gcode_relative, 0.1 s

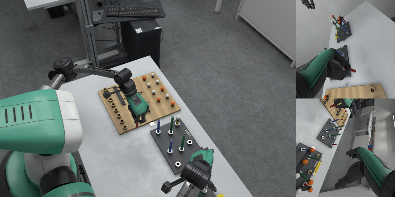R 541 -309 328, 46 -27 -84, 31 94 -14, 96, tips 15 -12 123, 21 106 124, 4 106 125, -13 107 122, -28 104 102. L 466 101 154, -1 1 -100, -25 97 1, 1, tips 15 -37 124, 23 -49 125, 6 -57 126, -10 -42 56, -22 -42 51. Base. Camera 180 -571 1211, 29 56 -78, 89 -45 1

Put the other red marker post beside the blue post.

T2 G91 G1 X9.1 Y-20.9 Z0.2 A-0.2 B0.0 C1.3 S0.0
